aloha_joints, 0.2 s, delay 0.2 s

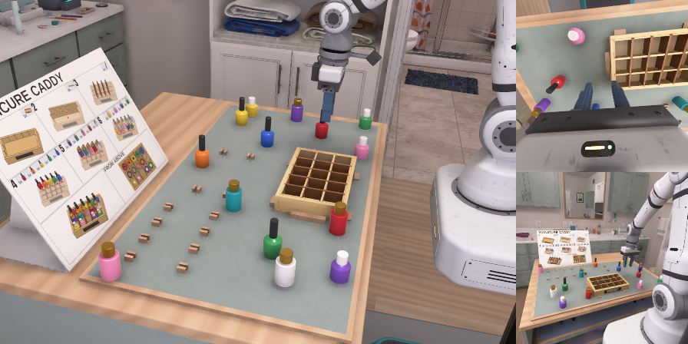R joints 13 8 126 1 46 -13, 436 -84 136, 0 1 -100, 1 100 1, 35. Torso joints 522. Base. Camera 336 1026 601, 20 -84 -50, -97 -25 4
[0.223, 0.138, 2.199, 0.010, 0.803, -0.221, 0.32, 0.522, 0.000, 0.000, 0.000]

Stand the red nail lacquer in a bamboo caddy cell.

[0.436, 0.247, 2.068, 0.002, 0.826, -0.429, 0.32, 0.522, 0.000, 0.000, 0.000]
